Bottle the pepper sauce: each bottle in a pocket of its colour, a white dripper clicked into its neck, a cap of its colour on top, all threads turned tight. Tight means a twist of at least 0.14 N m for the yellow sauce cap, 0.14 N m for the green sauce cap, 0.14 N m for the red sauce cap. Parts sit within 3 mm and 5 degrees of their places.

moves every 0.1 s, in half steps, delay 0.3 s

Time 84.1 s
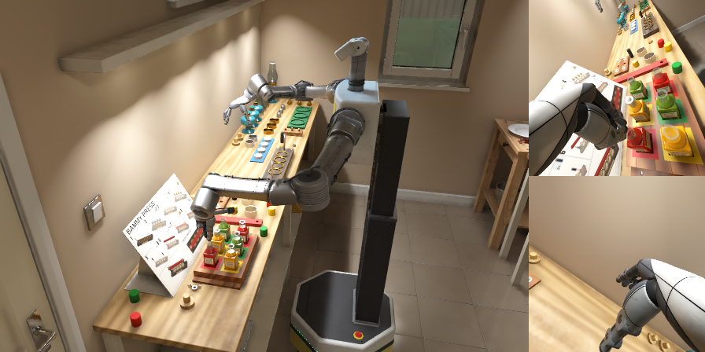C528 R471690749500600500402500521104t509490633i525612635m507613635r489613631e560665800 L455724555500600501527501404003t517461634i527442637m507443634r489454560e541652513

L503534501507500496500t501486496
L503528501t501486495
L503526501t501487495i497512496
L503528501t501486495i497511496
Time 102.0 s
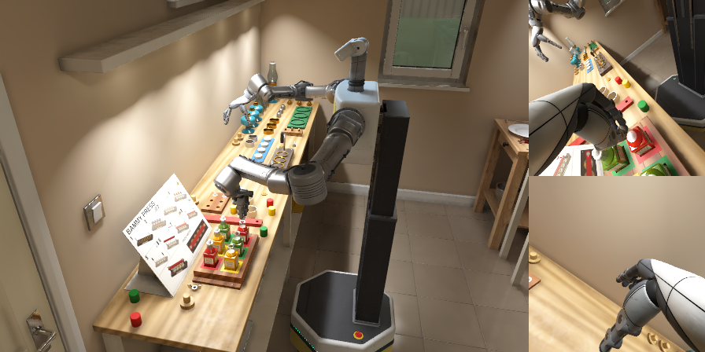C528 R471690749500600500402500521104t509490633i525612635m507613635r489613631e560665800 L483724589500600500475500403003t517462634i526441635m507443635r489453560e538647514

L503504501505500508500t500487496
L503514501507500512500t500487496
L504528500506500510500t500487496
L504534500t500487496e498520504
L502532499t499487496e493518504
L502526499t499487495
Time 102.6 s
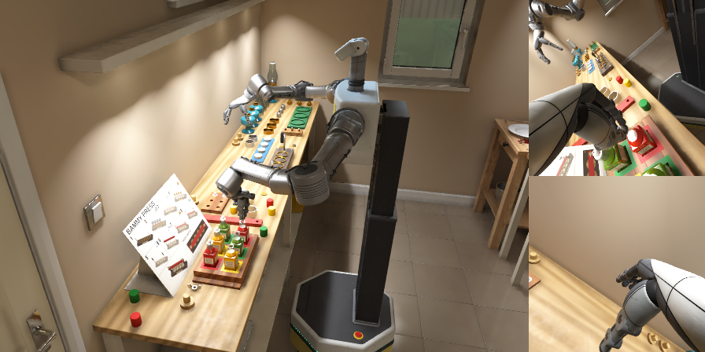C528 R471690749500600500402500521104t509490633i525612635m507613635r489613631e560665800 L483726590495600503475502403003t517462634i526441635m507443635r489453560e540647513

L503526501500500500500t501486496m499506498
L502528499t501485495
Lt501484495
Lt502484495m500504498
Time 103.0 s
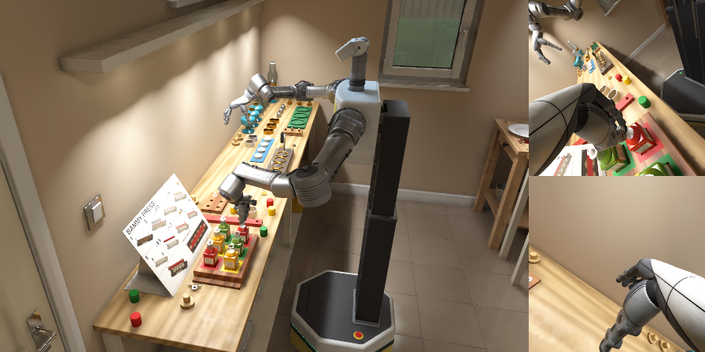C528 R471690749500600500402500521104t509490633i525612635m507613635r489613631e560665800 L483730590492600505475503403003t516463634i525442635m507445634r489453560e540649513

Lt501484495
Lt501484495
L501522497t501492498i499502499m500502499
L501514497t500499500i499500500m499500500
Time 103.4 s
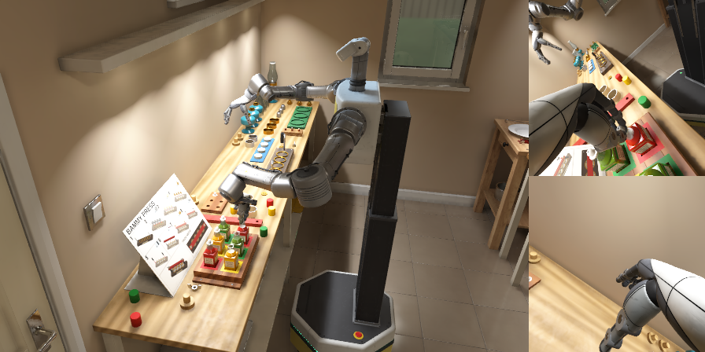C528 R471690749500600500402500521104t509490633i525612635m507613635r489613631e560665800 L483730590492600505475503403003t516463634i525442634m506446634r489453560e540649513

L502508499t500501500i500499500m500499500
L502504499t500501500
L503502501t500501500i500498500m500499500
L503500501t500501500m500498500
L504492502t499505500i500493501m500494501
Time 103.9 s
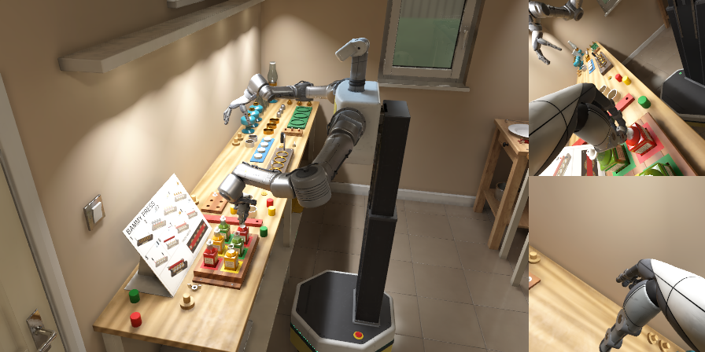C528 R471690749500600500402500521104t509490633i525612635m507613635r489613631e560666800 L483730590493600505475503403005t516464634i525442634m506445634r489453560e540649513

L502480503t498509500i500487501m500484501r500502505
L494470518t498512500i500486501m501481501r500503507
L487470539t499506500i500491501m501487501r500503507
L476478567t500501500m501495501r500501506
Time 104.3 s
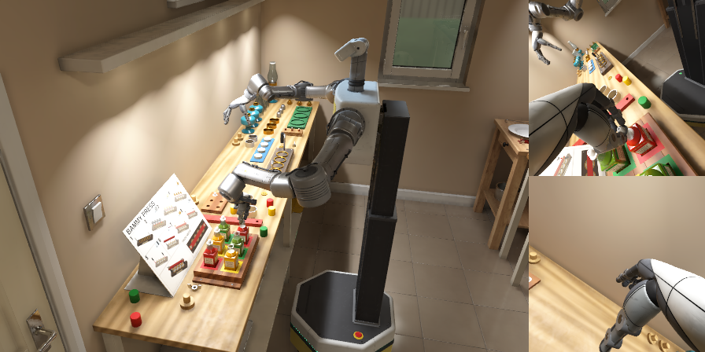C528 R471690749500600500402500521104t509490633i525612635m507613635r489613631e560665800 L483728590493600505475503403017t515469634i525435635m506438634r489454561e541648513

L464490593t501497500
L456498612499500498500r500500503
L453502618
L453502618499500498500
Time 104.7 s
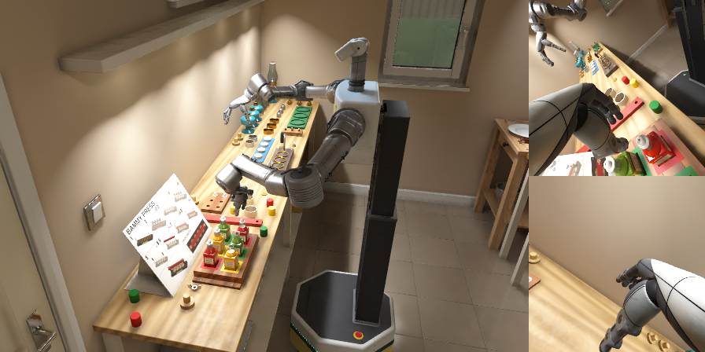C528 R471690749500600500402500521104t509490633i525612635m507613635r489613631e560665800 L479724600493600505475503403033t514475634i525426636m507426635r489457569e536651515

L455504617499500498500e414548589
L455508617499500498500
L454514616497500499500
L454518616499498498500
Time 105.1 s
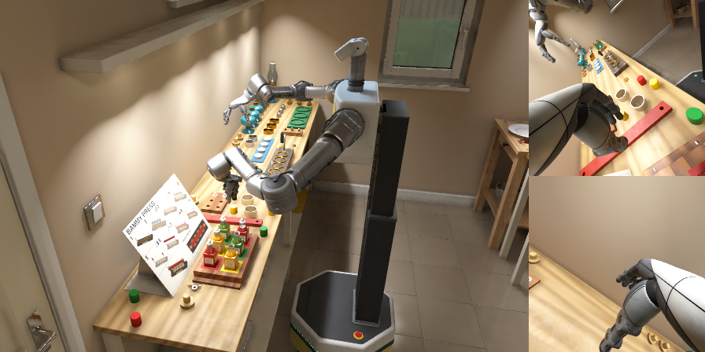C528 R471690749500600500402500521104t509490633i525612635m507613635r489613631e560665800 L468725628496600503474502403031t515473634i525426636m507426636r489457571e514667534

L454520616499498498500
L455526613499500498500
L455530610499500498500
L456538607
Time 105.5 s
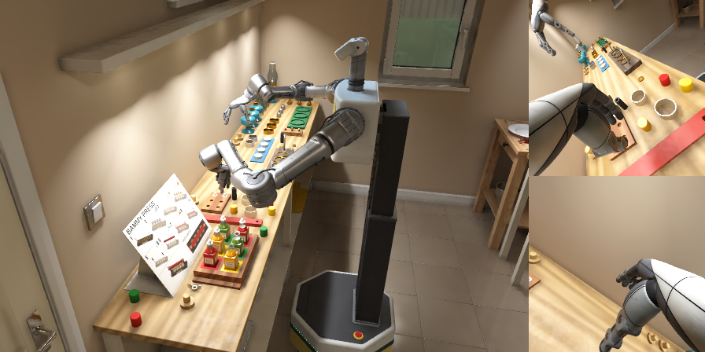C528 R471690749500600500402500521104t509490633i525612635m507613635r489613631e561665800 L458729653498600501475501403031t515473634i525426636m507426636r489457571e500675557

L458546606
L462556594498500501500
L469562576
L481560549
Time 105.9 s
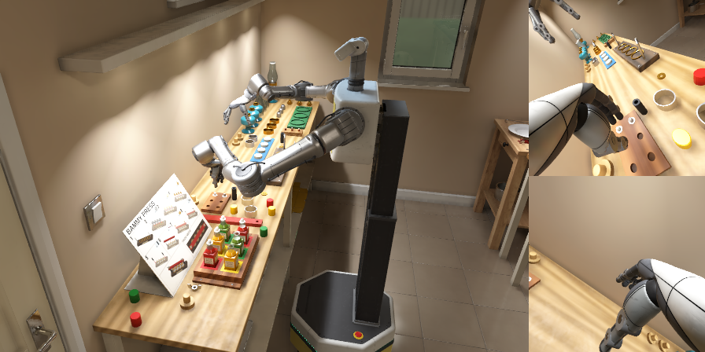C528 R471690749500600500402500521104t509490633i525612635m507613635r489613631e561665800 L450735674500600500475500403031t515473634i525426636m507426636r489457571e493678576

L490546522502498503500
L498528504
L500512496
hold
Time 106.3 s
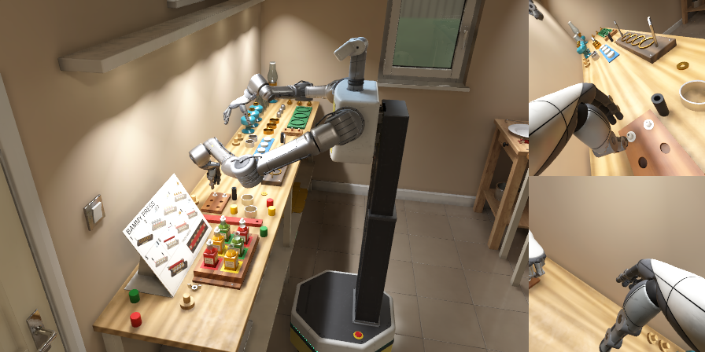C528 R471690749500600500402500521104t509490633i525612635m507613635r489613631e561665800 L444748689501600499474499403031t515473634i525426636m507426636r489457571e491682599

hold
hold
hold
hold
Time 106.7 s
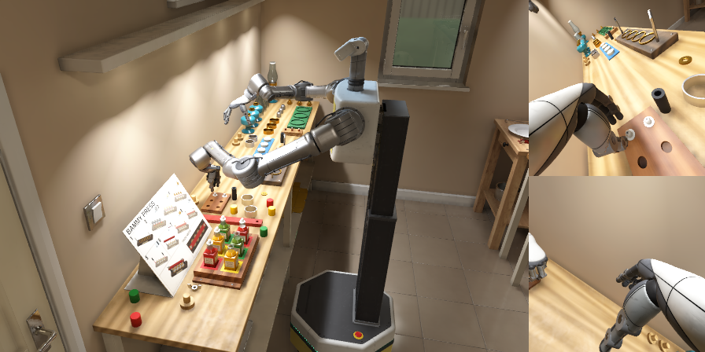C528 R471690749500600500402500521104t509490633i525612635m507613635r489613631e561665800 L444750689500600500475500403031t515473634i525426636m507426636r489457571e492684601

L503498493
hold
hold
hold
L502504499t501497500i500505500m500504500
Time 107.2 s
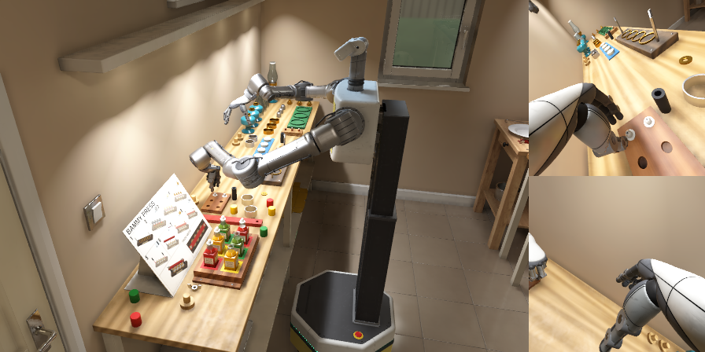C528 R471690749500600500402500521104t509490633i525612635m507613635r489613631e561665800 L444750689500600500475500403031t515473634i525426636m507426636r489457571e492684601

L503512498t501495500i500507500m500505500
L503524498i500507500m500506500
L502530496t501496500i500507499m500506499
L502528496t501496500i500507499m500506499
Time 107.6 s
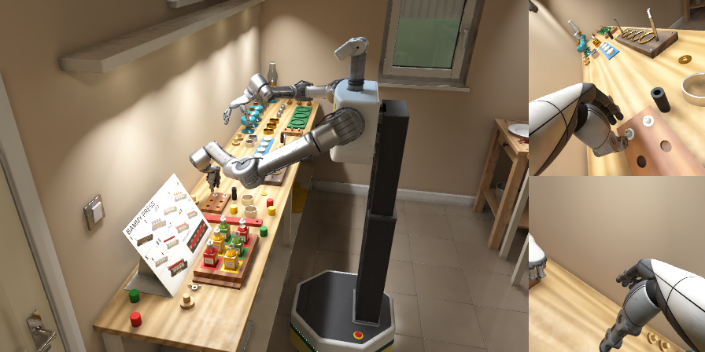C528 R471690749500600500402500521104t509490633i525612635m507613635r489613631e561665800 L444751689500600500475500403027t515471634i525428636m507428636r489457571e492684601

L502518496i500506500m500505500e500500514
L503508498t501496500i500504500m500504500
Lt501496500i500505500m500504500
Lt501496500i500506500m500505500
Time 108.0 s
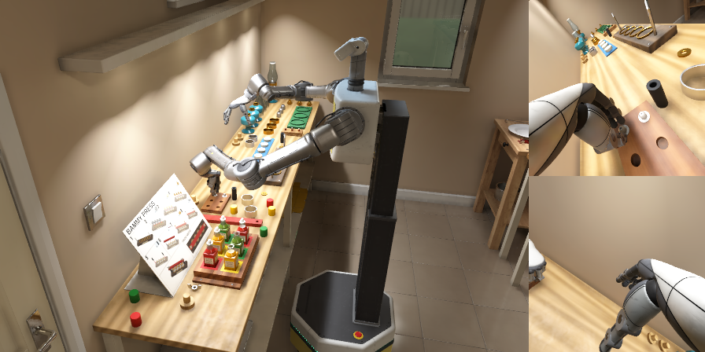C528 R471690749500600500402500521104t509490633i525612635m507613635r489613631e561665800 L444757689500600500475500403014t516466634i525437635m507435635r489457571e493686603

Lt500501500i500502500
Lt500501500i500500499m500505500
Lt501495499i499504499m500501500
Lt501488497i499506498m500502498r500500498
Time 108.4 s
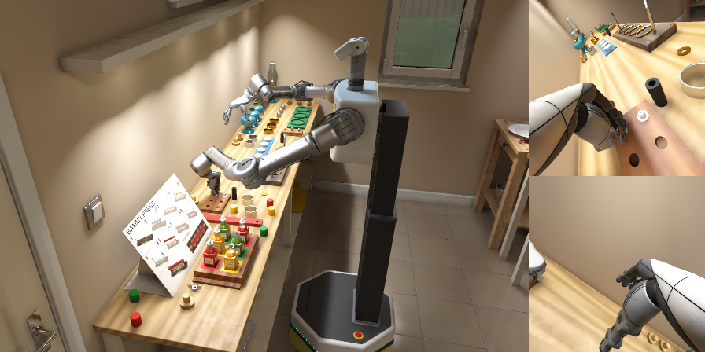C528 R471690749500600500402500521104t509490633i525612635m507613635r489613631e561665800 L444758689500600500475500403007t516464635i526442636m507440635r489457571e493686603

Lt502486496i499507498r500500497
Lt501487497i499507498m499504498r500500497
L503496498t501489497m499505498r500500497
L503482498t501489497r500500497
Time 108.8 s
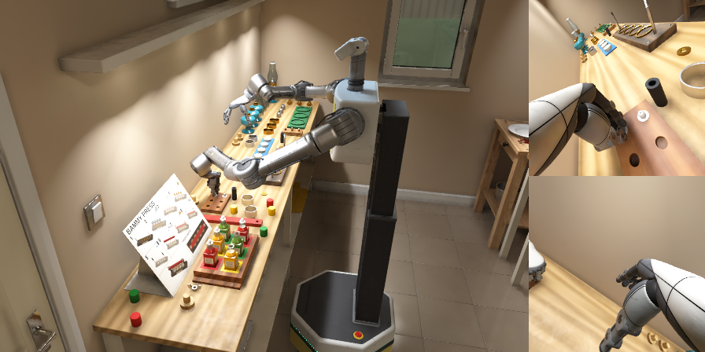C528 R471690749500600500402500521104t509490633i525612635m507613635r489613631e561665800 L444758689500600500475500403005t516463634i526443636m507441635r489457570e493686603

L503466493t501489496r500500497
L506440482t501489496r500500497
L510420468t501489496i497507497r500499497
L518412442502502499500t501489497m500506497r500499497
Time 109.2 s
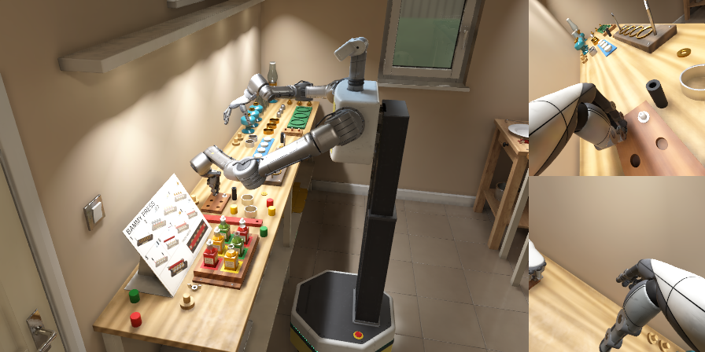C528 R471690749500600500402500521104t509490633i525612635m507613635r489613631e561665800 L444755688500600500475500403003t517461634i527443636m506441635r489457566e492685602

L525418416t501487496i497508497r500499497
L533428395501504497500t501486496m500507497r500499498
L537438385499504498500t501486496e518466388
L538448380499504498500t501486496r500498499
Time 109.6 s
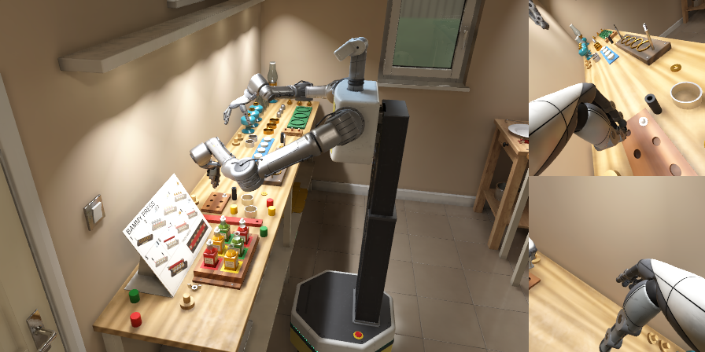C528 R471690749500600500402500521104t509490633i525612635m507613635r489613631e561665800 L447738677499600500474500403003t517462634i526443636m506441635r489455562e491679585

L539458377499506498500t501486495i498509496
L540464374501508497500t501486495
L540470371500508496500t501486495
L540474371498508497500t501486495
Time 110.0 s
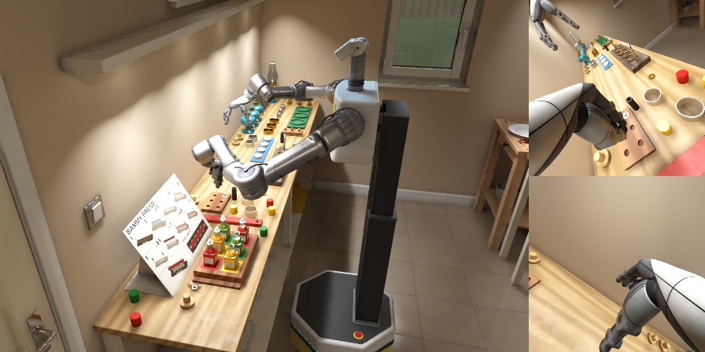C528 R471690749500600500402500521104t509490633i525612635m507613635r489613631e561665800 L454727653498600500471500404003t517461634i526443636m507441635r489454560e497673560

L540480371499508498500t501486495i497508497
L540484371499508498500t501486495e559458421
L542486370499508498500t501486495e564454425
L542490370499508498500t500487496e567450430
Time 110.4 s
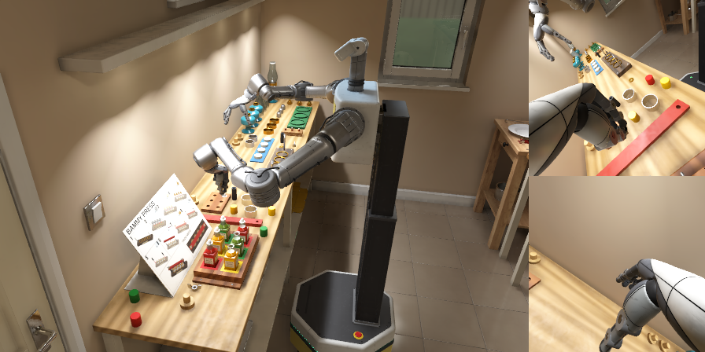C528 R471690749500600500402500521104t509490633i525612635m507613635r489613631e561665800 L462721626499600500466500406003t517461634i526443636m507441635r489453560e509666539

L542494370501508497500t500487496
L540496371501506497500t500487496
L540500371499504498500t500486496
L538510382499504498500t500486496
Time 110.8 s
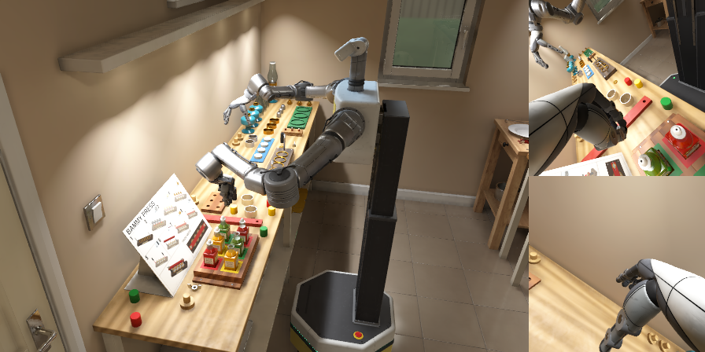C528 R471690749500600500402500521104t509490633i525612635m507613635r489613631e561665800 L470719599499600501461500408003t517461634i526443636m507442635r489453560e524655523

L533518397t500486496
L522522430t500486495
L515522460t500488496i498508497m500506497
L508514486t500490497i498507498m500505497
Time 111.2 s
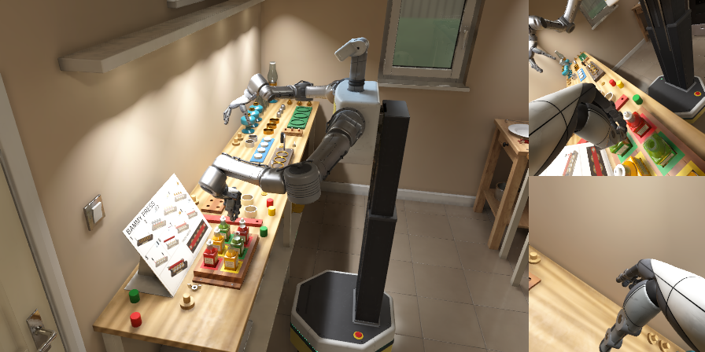C528 R471690749500600500402500521104t509490633i525612635m507613635r489613631e561665800 L477721575499600501459501409003t517461634i526443636m507442635r489453560e537646514

Lt499491497
L503498501t499491497
Lt499490497
Lt500490497
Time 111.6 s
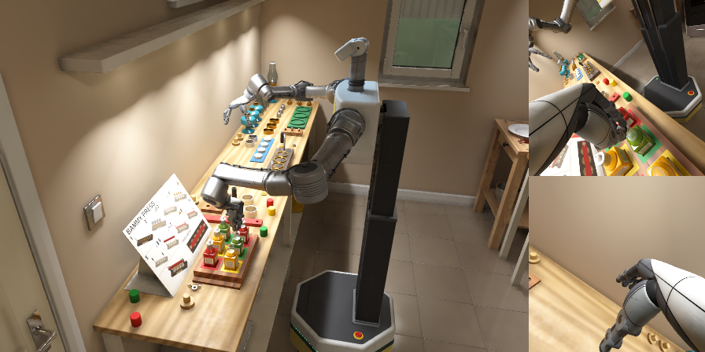C528 R471690749500600500402500521104t509490633i525612635m507613635r489613631e560665800 L478724570500600501459501409003t517461634i526443636m507441635r489453560e539646513

Lt500490497
L502498503t500490497
Lt499490497
Lt499490497
Lt499490497
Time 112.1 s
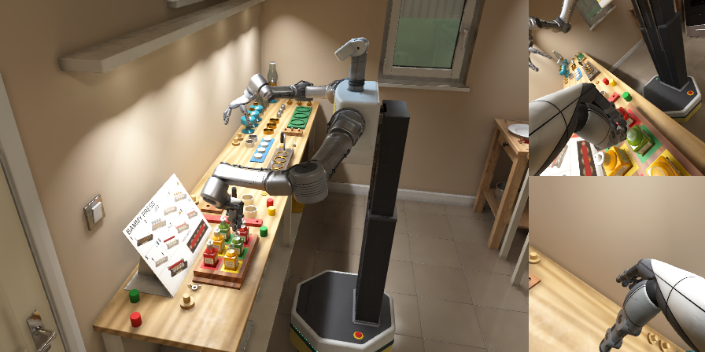C528 R471690749500600500402500521104t509490633i525612635m507613635r489613631e560665800 L478724570500600501459501409004t516462634i526443636m507441635r489453560e539646513

Lt499490497
Lt499490497
L504502502t499490497
L505508504t499490497
L505518504t499490497
L505528504t499490497
L504532502t499490497
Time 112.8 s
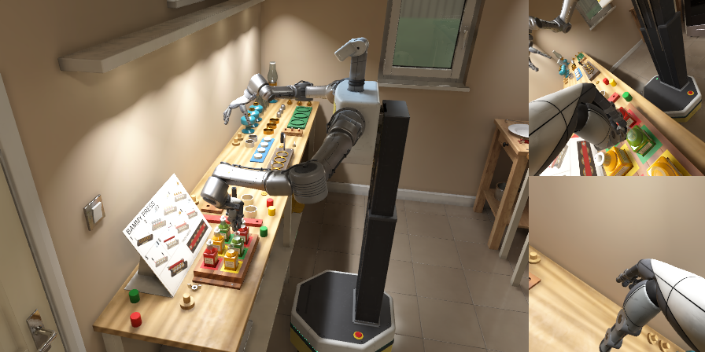C528 R471690749500600500402500521104t509490633i525612635m507613635r489613631e560665800 L478724570500600501459501409004t516462634i526443636m507441635r489453560e539646513

L503528501t499489497
L503524501t499488497m499504499e492514505
L501526502t501486496i499506497m499504499
L500528500t502484495i498507497
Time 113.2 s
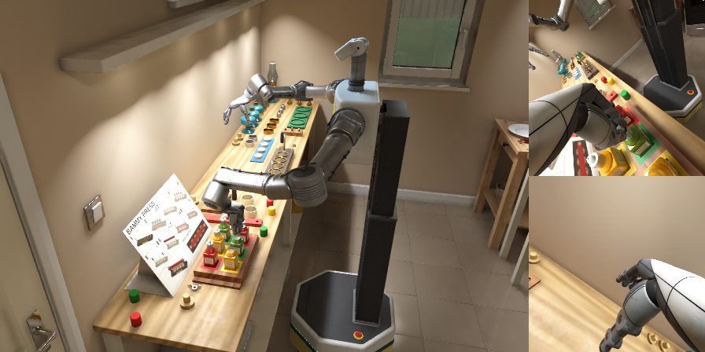C528 R471690749500600500402500521104t509490633i525612635m507613635r489613631e560665800 L479729570500600501459501409003t516462634i526444636m507442634r489453560e538649514

Lt502483494m500503498
Lt502483495m500503499
Lt502483495
Lt502483495
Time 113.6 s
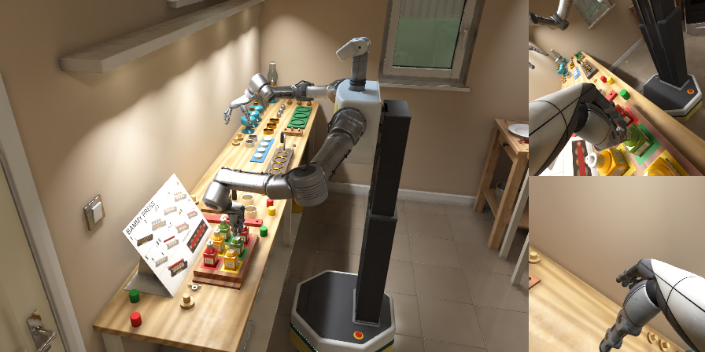C528 R471690749500600500402500521104t509490633i525612635m507613635r489613631e560665800 L479730571500600500459500409003t516464635i526445635m506444633r489453560e538649514

L500522500t501491498i499503499m500502500
L500514500t500499500i500499500m500499500
L502508499t500501500
L503504501
L503502501498500501500t500501500i500498500m500499500
L504498502t500501500m500498500
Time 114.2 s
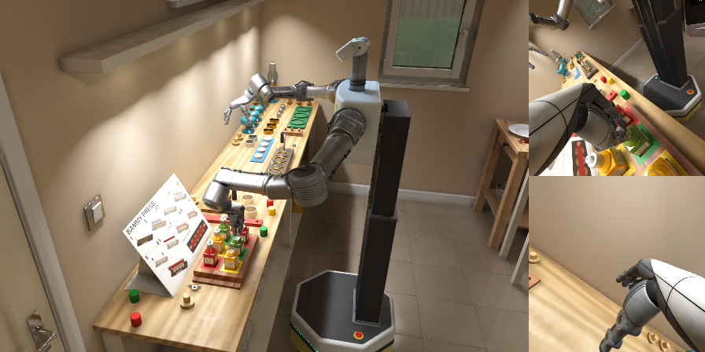C528 R471690749500600500402500521104t509490633i525612635m507613635r489613631e560665800 L479730570500600500458500409004t516465635i526445635m506444633r489453560e538649514

L504490502t499505499i500493500m500493500
L504478502t499509499i500485500m500487501r500502505
L501464516t498511499i500483500m500485502r500503507
L495454538t499506500i500488500r500503507
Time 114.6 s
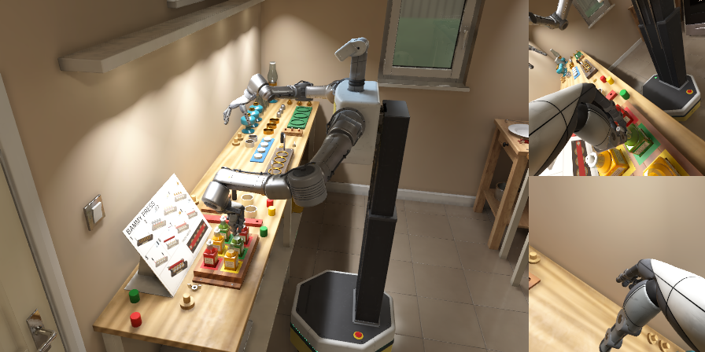C528 R471690749500600500402500521104t509490633i525612635m507613635r489613631e560665800 L479730571500600500458500409007t516466635i526443635m506442633r489453560e538648514

L488456568t500501500i500495500m501495501r500501506
L481468599t500497500
L477482618r500500503
L476492625e427550550
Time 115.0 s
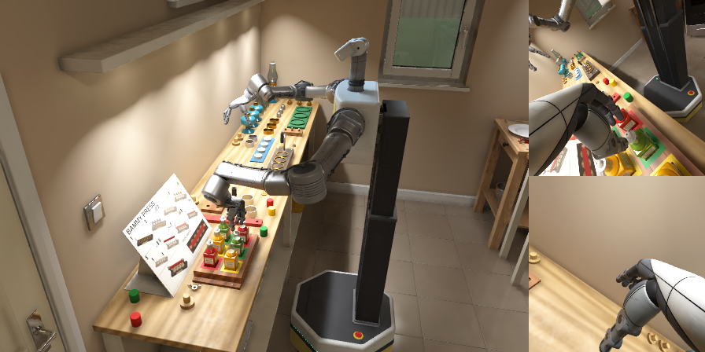C528 R471690749500600500402500521104t509490633i525612635m507613635r489613631e560665800 L478723574500600500458500409033t514476634i526427635m506427635r489456567e538646514

L478500627e424550559
L476504625e425550565
L476506625
L478510624
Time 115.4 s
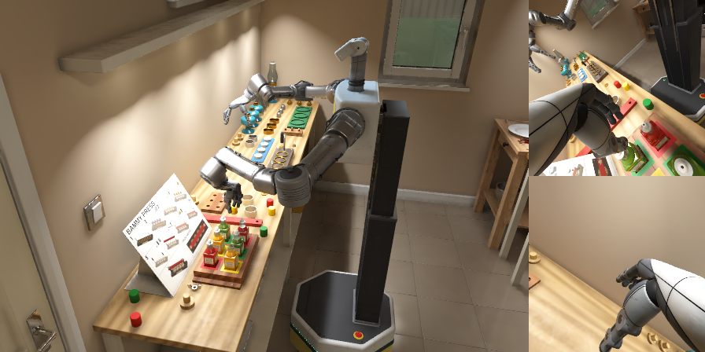C528 R471690749500600500402500521104t509490633i525612635m507613635r489613631e560665800 L473719600500600499458499409031t515473634i526426635m507426635r489457571e522656524

L478516624
L476520625
L477524622
L476528621501500502500
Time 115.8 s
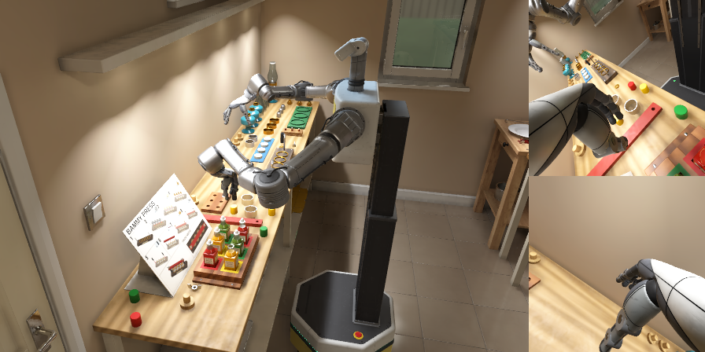C528 R471690749500600500402500521104t509490633i525612635m507613635r489613631e560665800 L468721627500600499458499409031t515473634i526426635m507426635r489457571e507667541

L477534618e452530608
L478540617
L478548613
L479558607
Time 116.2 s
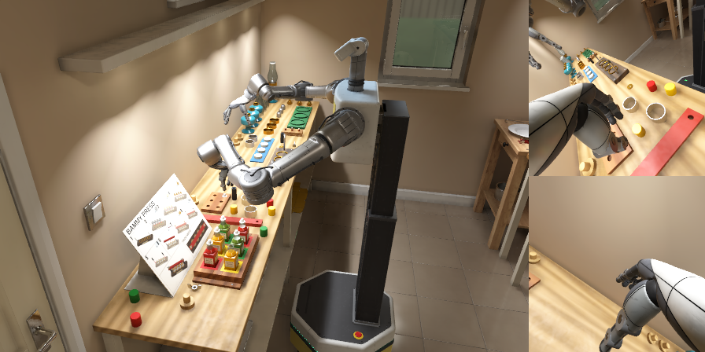C528 R471690749500600500402500521104t509490633i525612635m507613635r489613631e560665800 L463727653501600499458499409031t515473634i526426635m507426635r489457571e496674563

L481568592
L487574569
L491568543
L497550518
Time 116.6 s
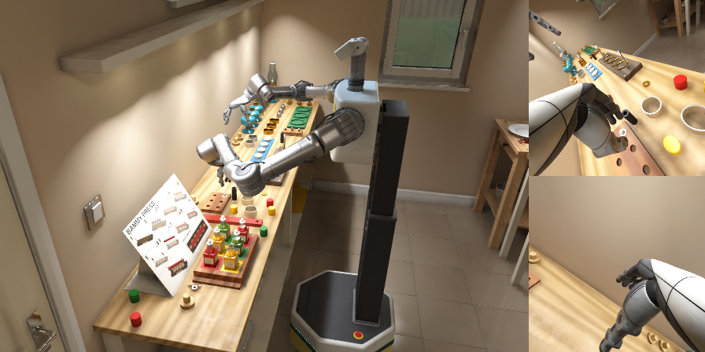C528 R471690749500600500402500521104t509490633i525612635m507613635r489613631e561665800 L458737677501600499458499409031t515473634i526426635m507426635r489457571e492681586

L500532504
hold
hold
hold
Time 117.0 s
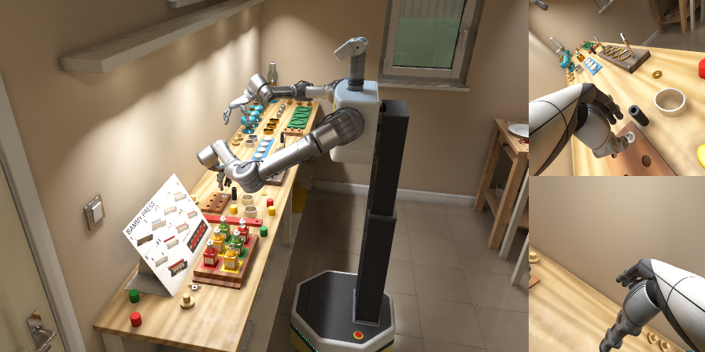C528 R471690749500600500402500521104t509490633i525612635m507613635r489613631e561665800 L457750686501600499458499409031t515473634i526426635m507426635r489457571e493686595

hold
hold
hold
L501498494
L500498493
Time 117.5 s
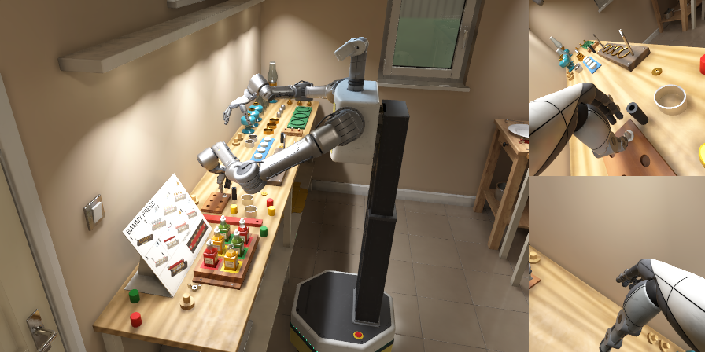C528 R471690749500600500402500521104t509490633i525612635m507613635r489613631e561665800 L457751686500600500458500409031t515473634i526426635m507426635r489457571e493686595

hold
hold
hold
L502504499t500498500i500502500m500504500
L500512500t501497500i500504500m500505500
